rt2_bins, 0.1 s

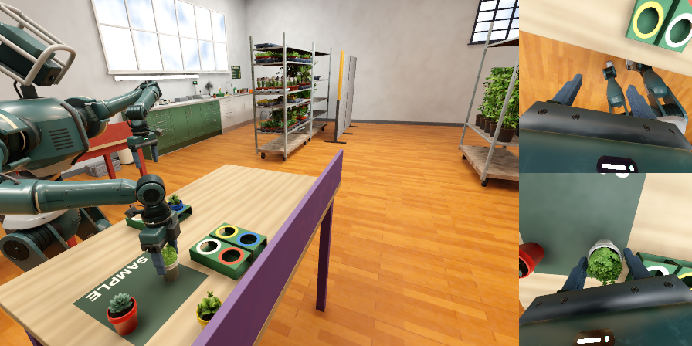R 527 -370 58, 1 2 -100, 17 99 2, 64. L 316 120 178, 0 0 -100, -48 -87 0, 80. Base. Camera 765 -913 501, 3 93 -36, 100 -5 -4

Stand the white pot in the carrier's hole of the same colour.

0 128 128 128 128 128 128 140 128 128 128 128 128 128 70 128 128 128
